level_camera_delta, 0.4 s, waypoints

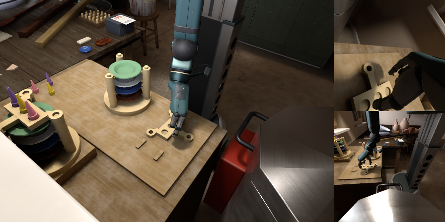R 53 517 473, -12 99 2, -6 1 -100, 44, tips 15 6 124, 15 87 125, 7 44 74. Camera 1294, 4 70 72, 100 -5 0

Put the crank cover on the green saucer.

R491501504494455539500t500500500i500500500m500500499
